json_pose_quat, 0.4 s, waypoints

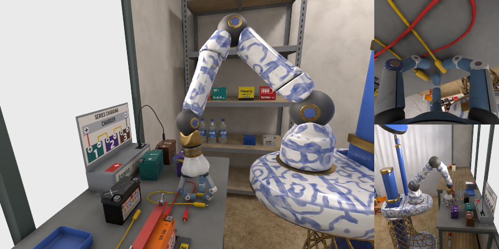R 389 26 5, -12 5 -99, -94 -31 10, 27, tips 0 -21 132, 18 11 133, -18 11 133. Base. Camera 392 566 393, 5 -97 -26, -100 -4 -4
{"arm": {"position": [0.389, 0.026, 0.005], "rotation": [0.017, 0.808, -0.585, -0.063], "gripper": 0.027, "thumb": [0.000, -0.021, 0.132], "index": [0.018, 0.011, 0.133], "middle": [-0.018, 0.011, 0.133]}, "base": [0.000, 0.000, 0.000]}

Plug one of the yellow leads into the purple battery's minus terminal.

{"arm": {"position": [0.389, 0.026, -0.002], "rotation": [0.017, 0.808, -0.585, -0.061], "thumb": [0.000, -0.022, 0.132], "index": [0.019, 0.012, 0.133], "middle": [-0.019, 0.010, 0.133]}}
